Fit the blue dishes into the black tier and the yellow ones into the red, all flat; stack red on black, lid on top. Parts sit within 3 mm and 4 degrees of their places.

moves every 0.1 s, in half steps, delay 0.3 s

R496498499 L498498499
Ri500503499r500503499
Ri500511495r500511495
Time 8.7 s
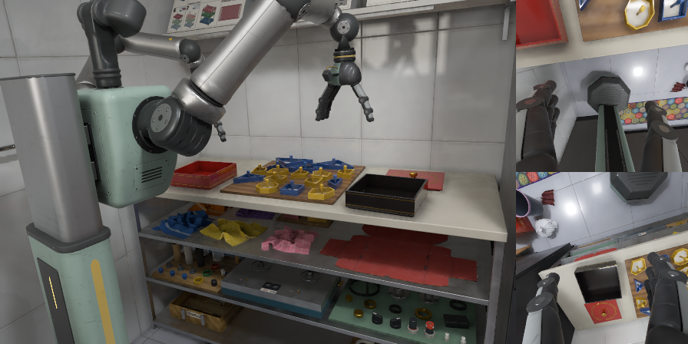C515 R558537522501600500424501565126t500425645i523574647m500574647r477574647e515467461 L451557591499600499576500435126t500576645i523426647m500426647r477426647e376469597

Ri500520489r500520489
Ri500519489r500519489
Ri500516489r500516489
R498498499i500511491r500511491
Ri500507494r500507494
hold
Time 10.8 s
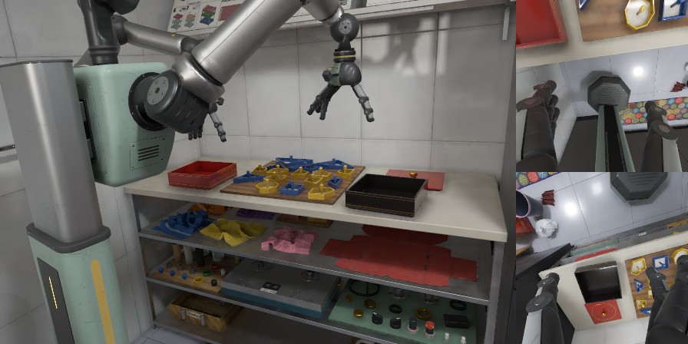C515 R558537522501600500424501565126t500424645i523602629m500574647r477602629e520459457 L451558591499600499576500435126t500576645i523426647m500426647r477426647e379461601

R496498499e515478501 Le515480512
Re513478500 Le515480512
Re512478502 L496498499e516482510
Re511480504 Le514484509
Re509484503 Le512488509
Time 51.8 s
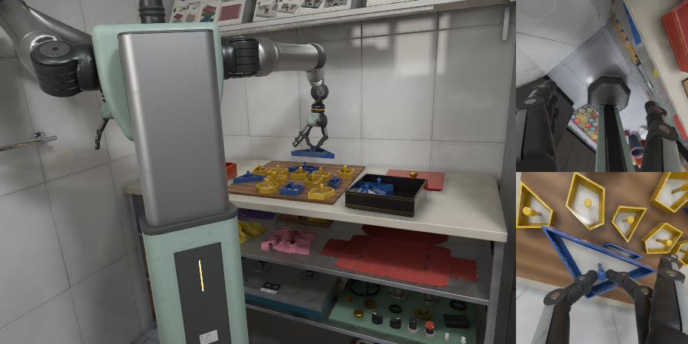C515 R558589667488599500401488502010t500485645i523590639m500513646r477589639e547496599 L368557596500600499593500537126t500576645i523426647m500426647r477426647e324449545

hold
hold
hold
hold
hold
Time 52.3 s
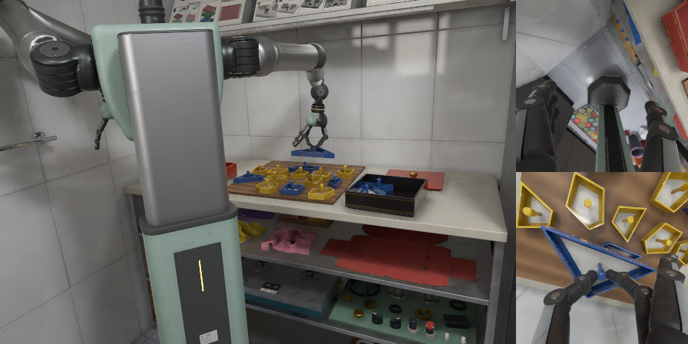C515 R558589667488599500401488502010t500485645i523590639m500513646r477589639e548496599 L368557596500600499593500537126t500576645i523426647m500426647r477426647e324450545

hold
hold
hold
hold
hold
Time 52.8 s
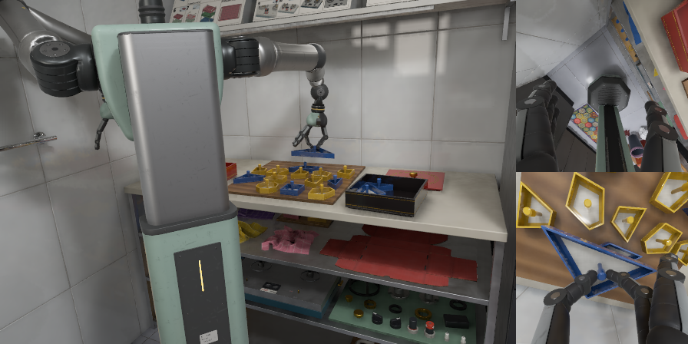C515 R558589667488599500401488502010t500485645i523590639m500513646r477589639e548496599 L368557596500600499593500537126t500576645i523426647m500426647r477426647e324450545

L503506480
L506516460500502500500
L512530438
L515542424502504501500
L515550423
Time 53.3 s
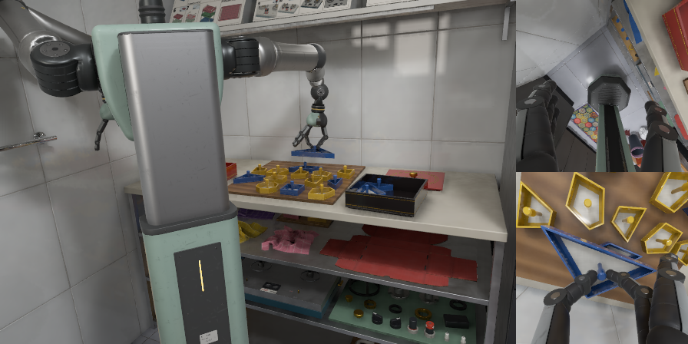C515 R558589667488599500401488502010t500485645i523590639m500513646r477589639e548496599 L368559594500600499593500537126t500576645i523426647m500426647r477426647e323450545

L514552433501504498500
L510556448e498530518
L505556463500502500500e496542522
L502548477e489556519
L500538487e490548516
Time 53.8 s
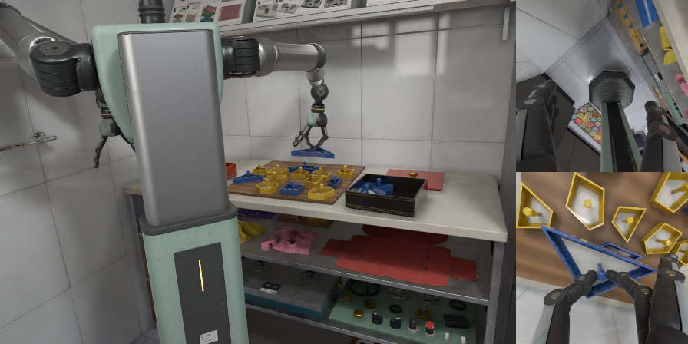C515 R558588667488599500401488502010t500485645i523590639m500513646r477589639e547496599 L373573575500600500594500534126t500576645i523426647m500426647r477426647e319457546

L499518496
hold
L499500497
hold
B500500499
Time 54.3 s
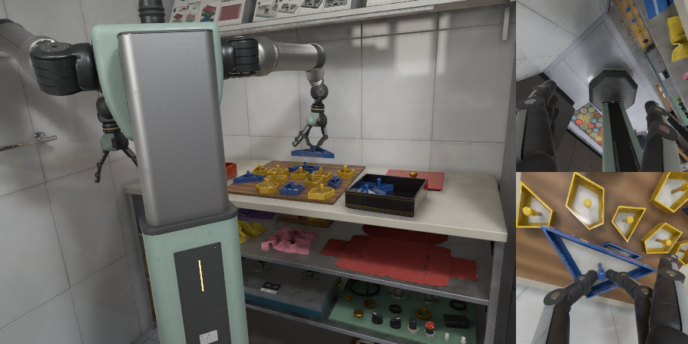C515 R558589667488599500401488502010t500485645i523590639m500513646r477589639e547496599 L373581572500600500594500533126t500576645i523426647m500426647r477426647e317466549

L499498497 B500500492
B501499480
B502499466
B502499453
B502498442
